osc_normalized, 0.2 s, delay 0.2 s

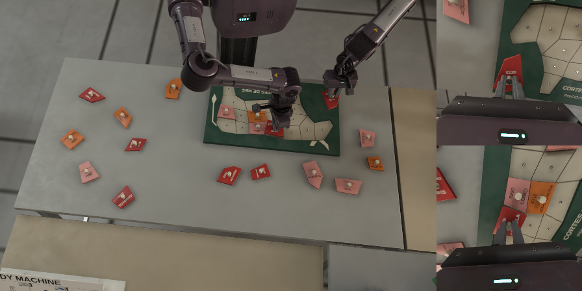R 384 53 50, 0 0 -100, -100 -6 0, 12. L 300 289 84, 0 0 -100, -16 -99 0, 12. Base. Camera 1060 -284 1345, -44 8 -90, 16 99 1

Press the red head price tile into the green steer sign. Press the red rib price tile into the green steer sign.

[0.003, 0.001, -0.003, 0.000, 0.000, 0.000, 0.99, 0.000, 0.000, 0.000, 0.000, 0.000, 0.000, 1.00, 0.000, 0.000, 0.000]
